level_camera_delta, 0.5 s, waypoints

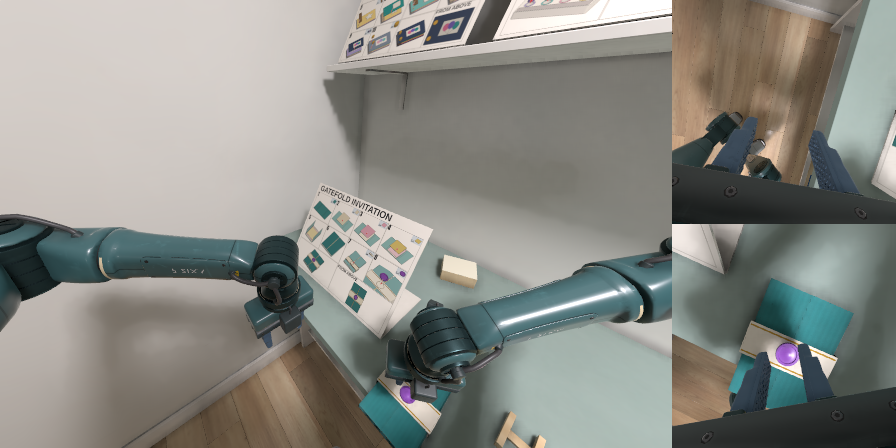R 142 470 220, 4 97 23, 98 1 -21, 30. L -108 418 288, -10 98 14, 77 -1 63, 56. Base. Camera 533, 0 50 87, 100 0 0

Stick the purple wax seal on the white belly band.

R500454500499500500510 L500500500500500500500 B500500500
